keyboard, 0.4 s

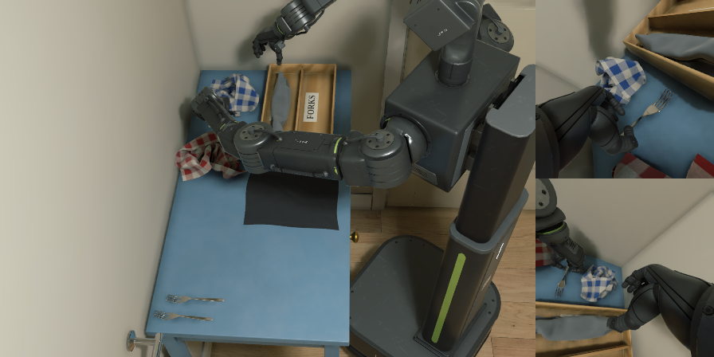R -89 1172 1315, 0 100 0, -82 0 57, 54, tips 13 6 105, 18 73 105, 3 73 105, -10 73 102, -23 75 92. L -231 1348 1246, 0 100 0, -12 0 -99, 11, tips 14 -22 90, 15 -56 91, 5 -36 62, -9 -34 55, -18 -33 50. Base. Camera 2154, -6 79 60, 100 8 0

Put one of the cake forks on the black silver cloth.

L> f8 x1 thumb 0 -1 0
